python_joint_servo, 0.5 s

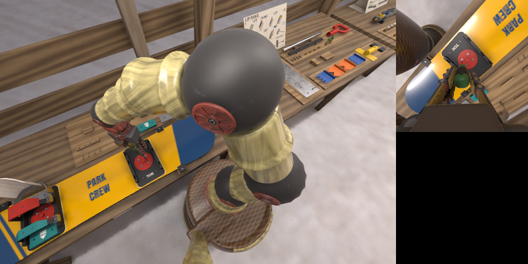R joints -29 -9 33 109 0 47 -103, 402 207 209, 0 0 -100, 74 67 0, 31. Torso joints 222. Base. Camera 25 154 867, 39 -28 -88, -59 -81 0
arm.servo_j([-0.508, -0.164, 0.568, 1.906, -0.003, 0.828, -1.799])
arm.gripper.move(0.031)
torso.move(0.222)
base.move(0.000, 0.000, 0.000)

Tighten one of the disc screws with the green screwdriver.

arm.servo_j([-0.517, -0.174, 0.576, 1.924, 0.002, 0.808, -0.720])
arm.gripper.move(0.022)
